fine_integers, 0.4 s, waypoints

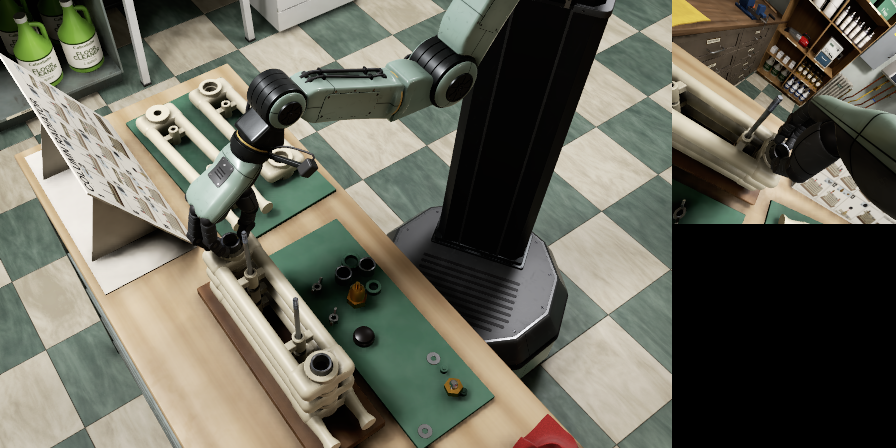R 642 -353 173, 0 0 -100, 84 -54 0, 23, tips 20 33 149, 31 74 150, 8 76 149, -14 52 67. Base. Camera 1227 77 1126, -56 -23 -79, -38 93 0
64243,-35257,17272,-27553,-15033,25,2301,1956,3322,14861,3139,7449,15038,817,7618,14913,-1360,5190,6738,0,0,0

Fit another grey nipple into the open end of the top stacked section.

64259,-35249,17145,-27559,-15035,20,2276,1948,3206,14868,3143,7559,15054,820,7732,14922,-1359,5169,6683,-1,1,-3
